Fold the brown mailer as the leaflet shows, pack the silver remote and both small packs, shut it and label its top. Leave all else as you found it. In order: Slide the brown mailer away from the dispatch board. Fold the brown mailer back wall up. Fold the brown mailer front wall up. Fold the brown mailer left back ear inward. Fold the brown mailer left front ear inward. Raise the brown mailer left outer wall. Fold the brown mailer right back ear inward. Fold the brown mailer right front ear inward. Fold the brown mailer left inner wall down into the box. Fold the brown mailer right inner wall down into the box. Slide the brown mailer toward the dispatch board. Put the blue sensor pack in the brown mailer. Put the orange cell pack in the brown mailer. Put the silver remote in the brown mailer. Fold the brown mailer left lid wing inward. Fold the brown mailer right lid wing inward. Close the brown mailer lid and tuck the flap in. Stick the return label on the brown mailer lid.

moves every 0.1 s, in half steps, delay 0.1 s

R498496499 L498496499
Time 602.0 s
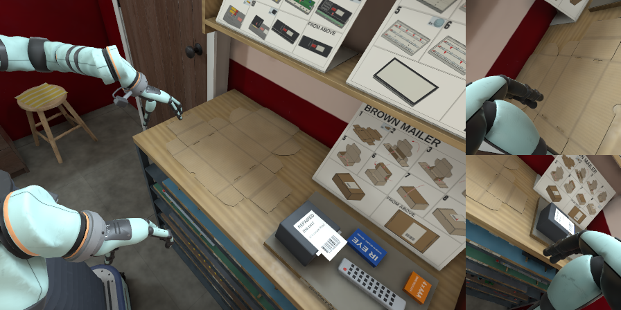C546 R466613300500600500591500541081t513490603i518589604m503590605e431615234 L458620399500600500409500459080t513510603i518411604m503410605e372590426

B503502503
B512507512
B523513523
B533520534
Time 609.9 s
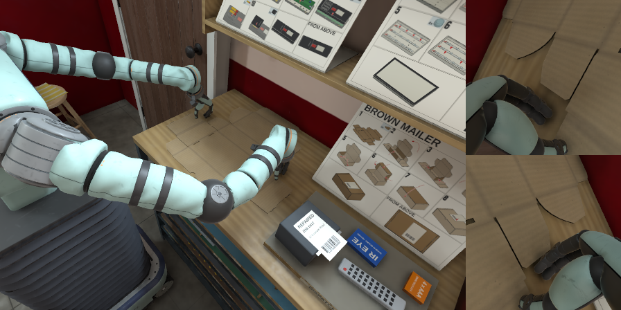C546 R552666392499597475552522582029t513518605i517559605m503560606e497612326 L479666465475597499417478449029t513482604i517440605m504440605e397613458

R499508499i501502501 L497508500i501499500
Ri501503501 L497506500
R497506497 Li501497501
Ri501505501 L496504499
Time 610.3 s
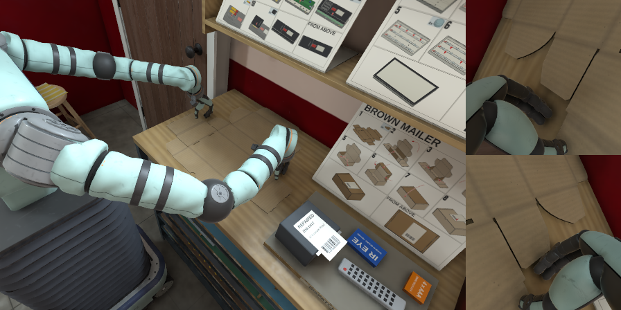C546 R552666392499597474552523582029t513518605i517558605m503560606e497612326 L480666466474597499417477449028t513482604i518441604m504440605e397613458

Ri501506501
R496504499 Li501496501
Ri502506501 Li501496501
hold
R490506499i502506501 L496504493i501495501
R482504499497500503500 L496504484499502501500
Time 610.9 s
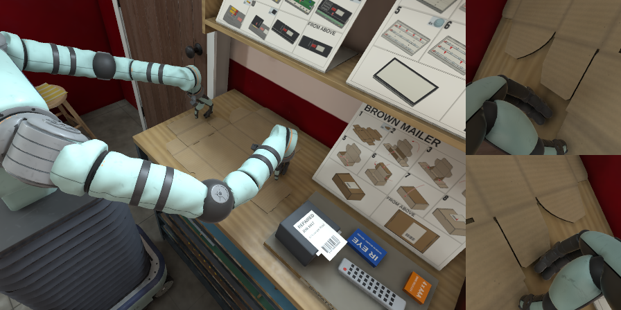C546 R552666392499597474552523582029t513518605i518559605m503560606e497612326 L480666466474597499417477449029t513482604i518441605m504440605e397613458

R476504499i501506501 L497504477
R476504499 L495504476499502504500
R477504495496498501500 L491504477i501496501
R479504488 L486504480i501496501
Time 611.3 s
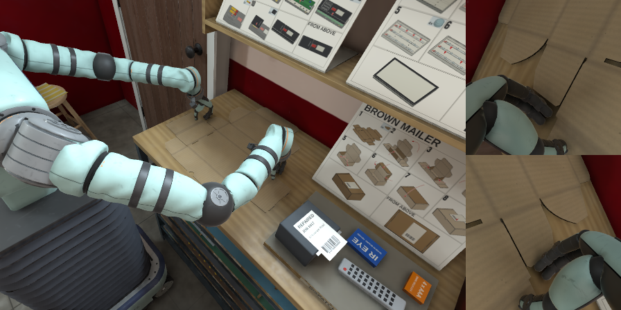C546 R549666392498596474552524582031t513518605i518562605m503560606e497612324 L480666462473596499417476450029t513482604i517439605m504440605e398613457

R483506489 L484504487
Ri501500501 Li502499501
Ri502499501 Li502501501
Ri502497500 L496508496i502503500
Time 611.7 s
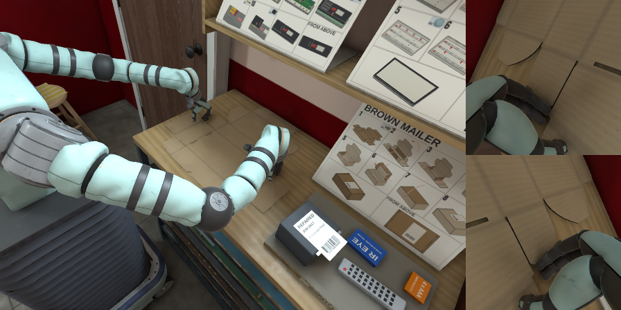C546 R546666390498596473552524582033t513518605i517565606m503560606e497612321 L478666460473596499417477450032t513482604i517435606m504440605e396614458

R494508497i502496500 L496508496
R476508502 L477508500i502504500
R446506509499500501500i502497500 L449508509i502503500
R421506515i502499500 L424506515i501502500
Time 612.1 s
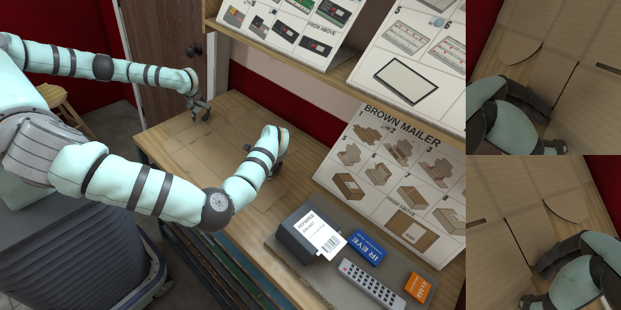C546 R545666390498596473552524582030t513518605i517561606m503560606e496612320 L477666460473596499417477450030t513482604i518438606m504440605e395615459

R407504515i502501500 L408504517
R403502517i501503500 L404504515
R403502517i501505501 L404504515i500498500
R404502515 L405502517i500497501
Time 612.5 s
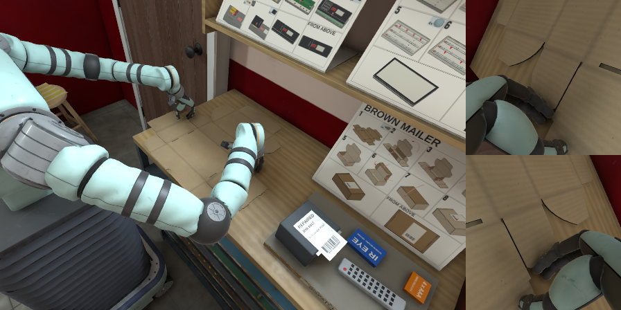C546 R527666393499596473552524582028t513518605i518557605m503560606e495614315 L459666463474596499417477450028t513482604i519442605m504440605e378621469

R404502515i501506501 L407502515i500496501
R404502515 L405502517
R403502517i501506501 L404502515497500503500i500497500
R403502517 L407500515
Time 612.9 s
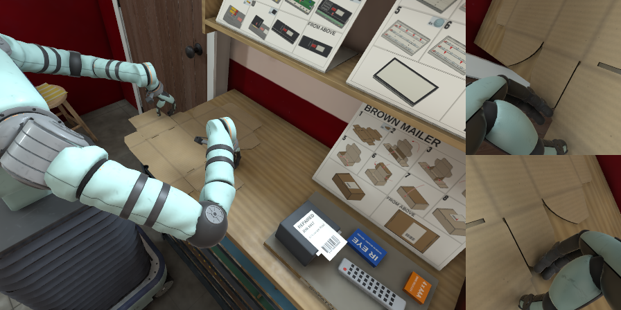C546 R505666397499596473552524582030t513518605i518560605m503560606e494617316 L436666467473596499417477450029t513482604i518440606m504440605e354622477

R405502514 L410500515
R421502512 L424498512i500498500
R445504508i501504500 L448498508i500499500
R459504505 L463498506
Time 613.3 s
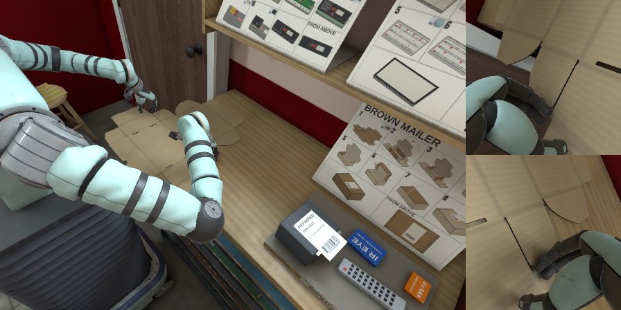C546 R489666400499596473552524582030t513518605i518561605m503560606e493620319 L420666470473596498417476450030t513482604i518438605m504440605e341620479

R463504503 L468498505
R473502502 L475498503i500501500
R483502500
Ri501502501
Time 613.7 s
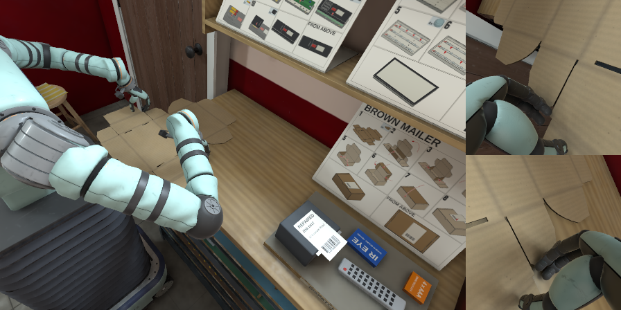C546 R482666401498596473552524582031t513518605i518562605m503560606e492622322 L413667471473596498417475450030t513482604i518438605m504440605e334618480

Li500501500
Ri501501501
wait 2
L501498496
Ri501501501
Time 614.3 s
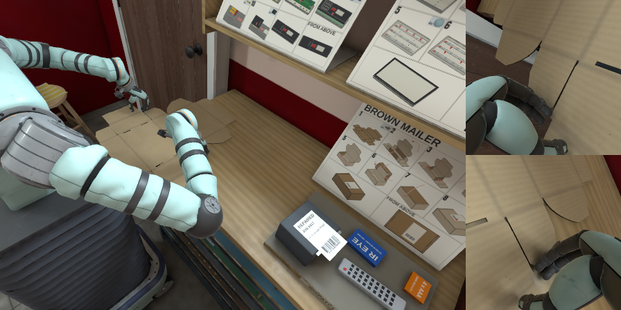C546 R481666401498596473552524582031t513518605i518561605m503560606e492622322 L413667471472596498417475450029t513482604i518439605m504440605e334618480

hold
hold
Ri501501500
R497498497499496501500t500498500i501503500m500503500 L501496504499498499500t500497500i501503500m500504500
R494474503501488499500t500492500i501510500m500508500 L505492527493488499500t500495500i501505500m500505500
